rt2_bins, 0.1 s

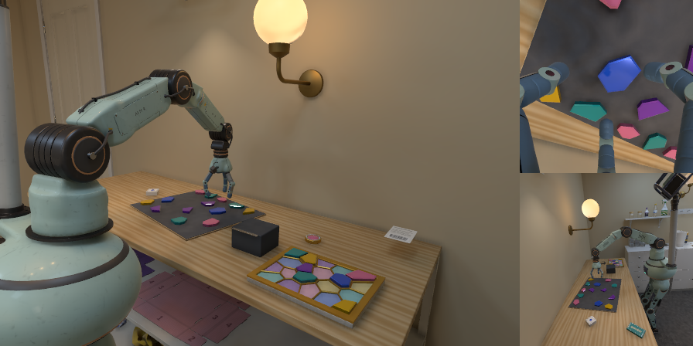R 629 153 105, -1 -1 -100, 10 100 -1, 84, tips 0 -50 146, 43 25 146, -44 25 147. Base. Camera -320 -722 493, 79 57 -23, 59 -81 2

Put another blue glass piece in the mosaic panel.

0 130 134 117 128 128 128 103 128 128 128 128 128 128 128 128 128 128 128 128
